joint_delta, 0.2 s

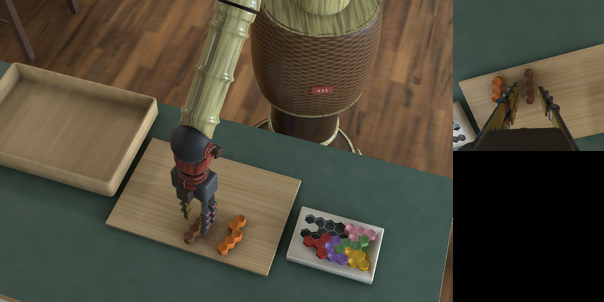R joints 31 45 16 74 0 44 4, 635 -359 62, 0 0 -100, -57 -82 0, 42. Torso joints 249. Camera 1428 -314 1350, -61 2 -80, 5 100 -1

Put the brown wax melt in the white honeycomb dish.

R503511499491507501487500
